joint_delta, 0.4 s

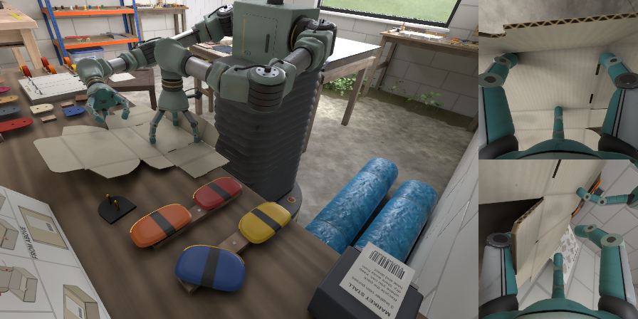R joints 63 32 -59 61 -74 73 80, 641 -96 852, 15 91 -38, 0 38 92, 62, tips 0 -42 147, 32 19 147, -32 19 147. L joints 79 17 -81 95 -142 118 153, 500 30 816, 4 -1 -100, -45 89 -2, 136, tips 0 76 146, 65 -38 147, -66 -38 146. Torso joints 262. Base. Camera 865 664 1242, -59 -55 -59, -71 70 6

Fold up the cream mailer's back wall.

R504518503558482502372508t500500499i505503500m495503500 L488487495436534500456499t500498501i500500500m501500501 B500500500
